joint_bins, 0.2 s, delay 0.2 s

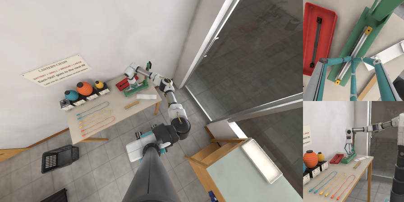R joints 69 18 -72 59 -114 89 32, 638 -57 80, 0 -2 -100, -100 -10 0, 3, tips 0 -14 198, 4 2 198, -4 2 199. Torso joints 482. Base. Camera 31 -27 1131, 33 -13 -93, -38 -93 0

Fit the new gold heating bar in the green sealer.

127 128 128 127 128 127 128 15 128 128 128 128 128 128 128 128 128 128 128 128 128
